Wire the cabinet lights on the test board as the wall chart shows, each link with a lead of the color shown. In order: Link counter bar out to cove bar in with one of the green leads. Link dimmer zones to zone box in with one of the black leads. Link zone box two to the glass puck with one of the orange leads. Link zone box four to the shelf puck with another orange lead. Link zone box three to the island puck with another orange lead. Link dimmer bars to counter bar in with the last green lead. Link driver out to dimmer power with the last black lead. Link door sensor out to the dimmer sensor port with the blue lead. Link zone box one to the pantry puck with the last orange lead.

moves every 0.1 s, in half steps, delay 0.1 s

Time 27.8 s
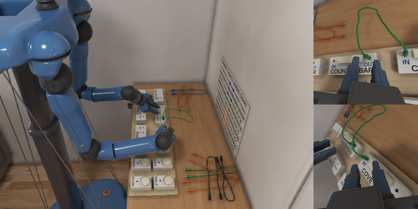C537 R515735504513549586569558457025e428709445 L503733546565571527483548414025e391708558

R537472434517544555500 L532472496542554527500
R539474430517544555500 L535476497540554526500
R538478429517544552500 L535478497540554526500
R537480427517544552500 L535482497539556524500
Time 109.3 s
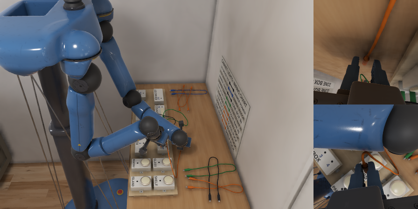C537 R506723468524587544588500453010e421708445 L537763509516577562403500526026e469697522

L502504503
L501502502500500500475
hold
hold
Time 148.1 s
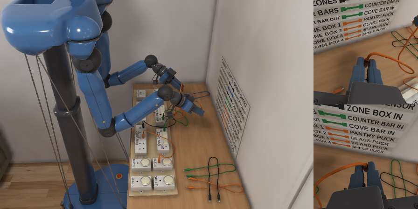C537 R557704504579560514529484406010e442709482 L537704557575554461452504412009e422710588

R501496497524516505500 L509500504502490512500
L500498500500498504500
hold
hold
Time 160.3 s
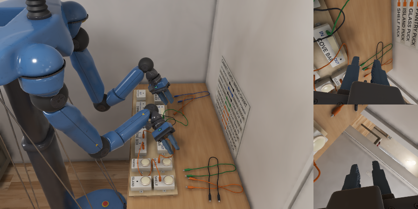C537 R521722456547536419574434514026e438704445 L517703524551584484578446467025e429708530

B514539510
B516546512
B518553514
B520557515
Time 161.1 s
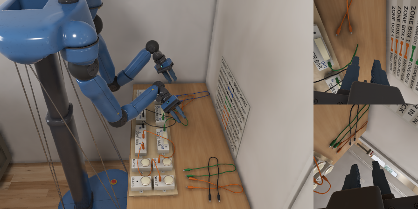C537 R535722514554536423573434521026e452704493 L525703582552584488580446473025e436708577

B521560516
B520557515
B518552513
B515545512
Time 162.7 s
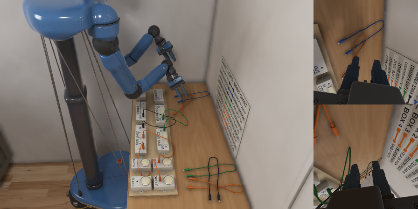C537 R544737577542570442589454509026e467702549 L527703638553584492582446480025e439708629

R497582520510510556500
R495568507498508547500
R497552502496504534500
R499534498497500523500
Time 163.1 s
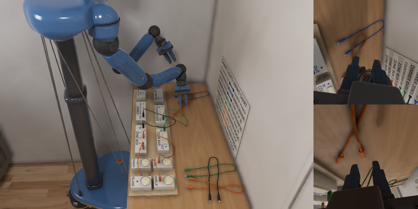C537 R543755581506582444600492500026e482692558 L528703637553584492582446480025e439708629

R498518497500500512500
R499506498
hold
hold
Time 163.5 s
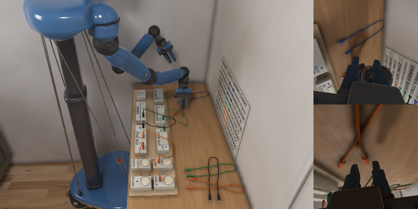C537 R543758581500582443600500500026e488687561 L527703638553584492582446480025e439708629

hold
hold
hold
R498498501
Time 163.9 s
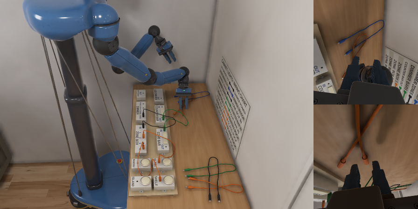C537 R543758581500582443600500500026e488687561 L527703638553584492582446480025e439708629

hold
hold
hold
R502510495498498501500
R501522490
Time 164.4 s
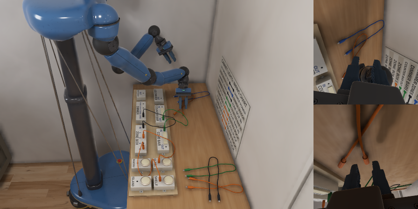C537 R543758581500582443600500500026e487687561 L527703637553584492582446480025e439708629

R501524486
R500522484
R499516487
R499508494
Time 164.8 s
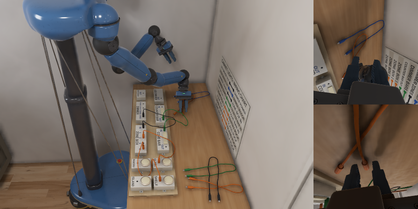C537 R543763578500582442600500501026e488687561 L527703638553584492582446480025e439708629

R499504498
R499502498500500500475
hold
hold
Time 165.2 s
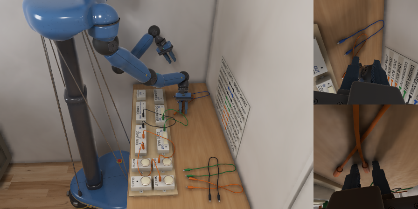C537 R543765577500582442600500501025e488687560 L527703637553584492582446480025e439708629

hold
R500500500
hold
hold
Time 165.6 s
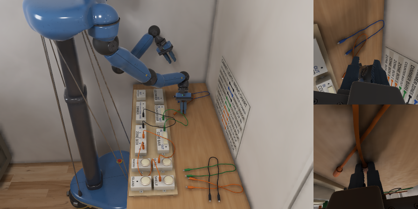C537 R543765577500582442600500501010e488687560 L527703637553584492582446480025e439708629

hold
R517476502510498515500 L502514483495510503500
R537452505523492529500 L505528460489522509500
R563452506539486524500 L514544439485528515500
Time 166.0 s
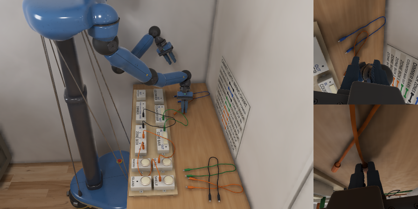C537 R546761577495585447600508503010e490686560 L528706635551585486582447477025e439708629

R585466508549480514500 L522558424485530518500
R595480507557474503500 L524564416485532522500
R592490506560472497500 L523566414485530527500
R568496503554472495500 L519568414486530528500
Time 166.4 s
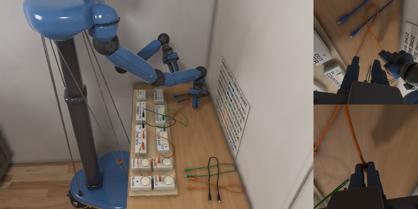C537 R564755579493598481596512524010e499684552 L532719618532589467582457463025e444707628

R542496502544474494500 L512570415487528530500
R519498501528484496500 L504572416489526534500
L498574419492524534500
R500500500 L493578422492522534500
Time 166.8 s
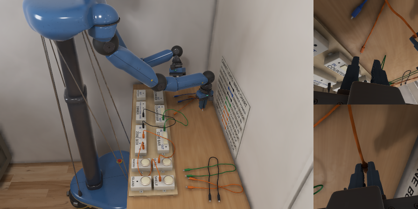C537 R572754579496600508592500540010e501685544 L535735599501589455582473449025e455703626

L491582427494518535500
L493576438498512533500
L496566452499508528500
L495550471502504520500
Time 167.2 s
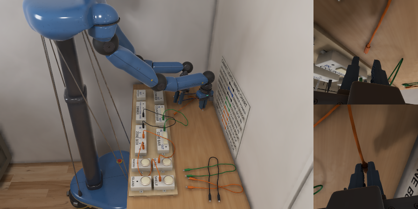C537 R572754579496600508592500540010e501685544 L533752584472584453580493440025e468696620

L494530485502500512500
L497514495
L500504500500500500500
hold
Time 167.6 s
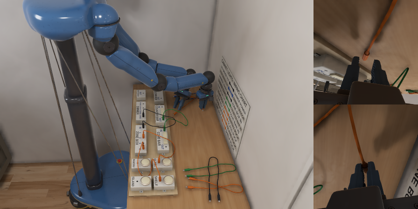C537 R572754579496600508592500540010e502685544 L533759581465582454579500439025e476691618

hold
hold
hold
hold
hold
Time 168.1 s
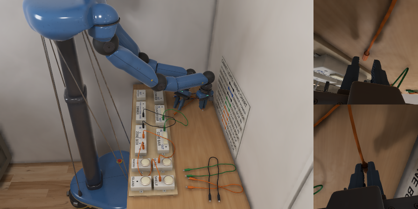C537 R572754579496600508592500540010e501685544 L533759581465582454579500439025e476691618

hold
L495508496501504502500
L492520490501508502500
L490524487500508500500
L490522487
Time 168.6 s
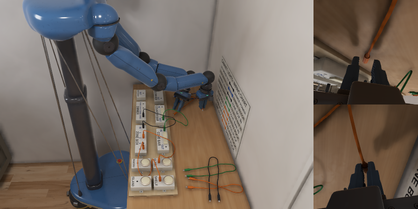C537 R572754579496600508592500540010e501685544 L531761580463582456577501436025e478689617

L492514490
L495508496
L496504497
L497502499500500500475
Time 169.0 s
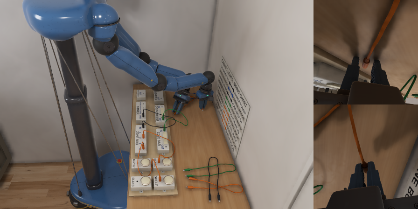C537 R572754579496600508592500540010e502685544 L530764578463582456576500435025e478689616

hold
L500500500
hold
hold
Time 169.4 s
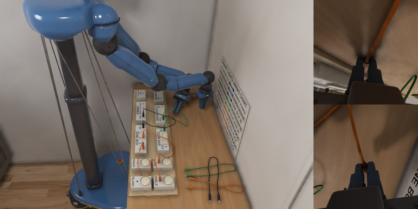C537 R572754579496600508592500540010e501685544 L530765578463582456576500435011e478689615

hold
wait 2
R498480501503510496500 L503476501495510491500
R500460500505520493500 L508450507489520481500
R500440500509528491500 L518426520487526468500
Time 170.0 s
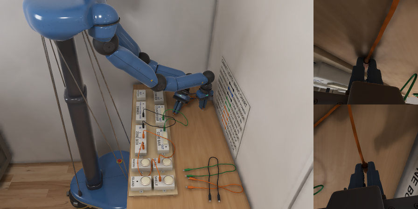C537 R572752579498600509593499537010e500686543 L530763578463582456574497433010e476690616

R497426502513536486500 L527410533487528457500
R494420501519540480500 L537406546492524449500
R493418499523542476500 L545408557497518445500
R489422497526544476500 L546414566504512441500
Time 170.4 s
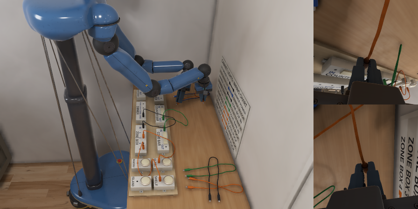C537 R572737580512598517598486511010e492694539 L536745585482587455555471422010e468697620

R482428496529542477500 L544420574508506441500
R476434493531540478500 L537424583514502442500
R472438490535540481500 L531426588518500442500
R471442489536540482500 L523432590524498443500
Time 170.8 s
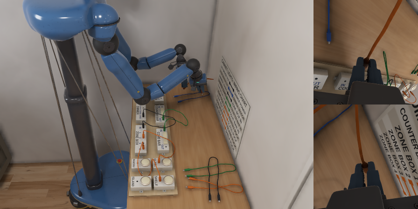C537 R568721578537588530592470475010e479702534 L546726601519590460533456417010e459701625

R474448490537538484500 L518436591528496443500
R476456490541538487500 L515440592533494445500
R479462491543536490500 L511446590537494447500
R484470493544534492500 L514454579544498451500
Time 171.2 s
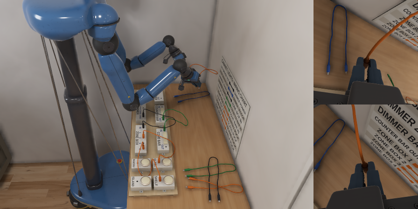C537 R562709576557573539576473441010e465707528 L550712621557580479518464409010e448706627

R489478492543534495500 L516462562545502454500
R492486490539528497500 L512474539545504461500
R494492494531522499500 L506486519541506470500
R498496497518514499500 L503494505524506485500
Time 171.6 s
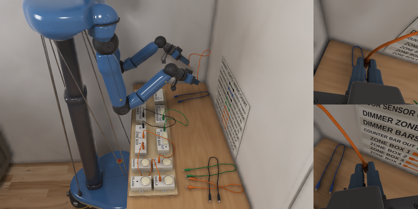C537 R559704574570557544557493418010e453709523 L552704635580559501508491401010e436708626

L502498499506502494500
hold
L501502502500500500500
hold
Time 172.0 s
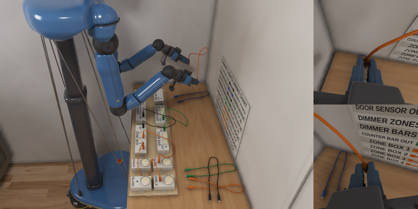C537 R559703574573553544552499415010e450710522 L553703635585553505506501400010e433709626

hold
hold
hold
hold
